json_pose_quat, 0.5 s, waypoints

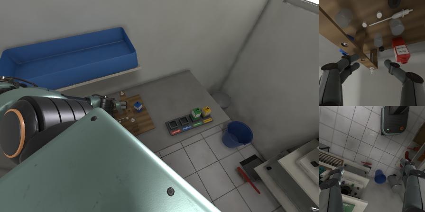R 374 -403 368, 0 0 -100, 0 100 0, 126, tips 0 -75 146, 12 74 147, -12 74 147. L 323 570 164, 44 38 -81, -64 77 1, 57, tips 0 38 145, 12 -37 147, -12 -37 146. Base. Head 40 55. Camera 107 46 875, 44 37 -82, 64 -77 0
{"right": {"position": [0.374, -0.403, 0.368], "rotation": [0.001, 0.000, -1.000, -0.001], "gripper": 0.126, "thumb": [0.000, -0.075, 0.146], "index": [0.012, 0.074, 0.147], "middle": [-0.012, 0.074, 0.147]}, "left": {"position": [0.323, 0.570, 0.164], "rotation": [0.284, -0.320, 0.897, 0.110], "gripper": 0.057, "thumb": [0.000, 0.038, 0.145], "index": [0.012, -0.037, 0.147], "middle": [-0.012, -0.037, 0.146]}, "base": [0.000, 0.000, 0.000], "head": [0.696, 0.961]}

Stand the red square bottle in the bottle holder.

{"left": {"position": [0.279, 0.680, 0.131], "rotation": [0.314, -0.452, 0.817, 0.168], "thumb": [0.000, 0.037, 0.145]}, "head": [0.694, 0.961]}
